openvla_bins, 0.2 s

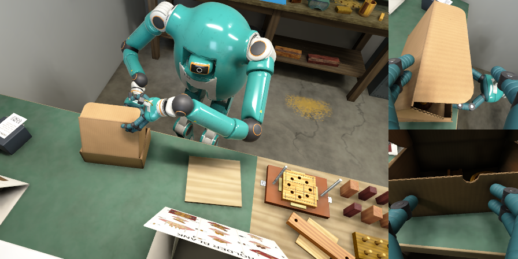R -292 -18 1126, -14 93 -34, -99 -15 2, 96, tips 0 -57 146, 12 56 147, -12 56 146. L -239 -64 943, -86 7 51, 13 -93 35, 105, tips 0 60 146, 12 -59 147, -12 -64 145. Base. Camera 962, 7 -60 -80

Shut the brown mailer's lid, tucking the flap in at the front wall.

128 128 128 128 128 128 193 128 128 128 128 128 127 128 128 128 132 136 121 108 142 142 195 128 128 128 128 128 128 128 130 129 128 128 128
